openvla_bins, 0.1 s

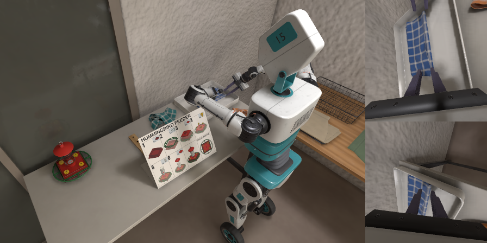R 337 -226 1777, -55 43 72, 53 84 -10, 30. L 148 -131 1679, -10 17 98, 53 84 -9, 30. Base. Camera 1120, 0 -72 -69

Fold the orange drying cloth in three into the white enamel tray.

130 125 122 128 128 128 60 131 126 122 128 128 128 60 128 128 128
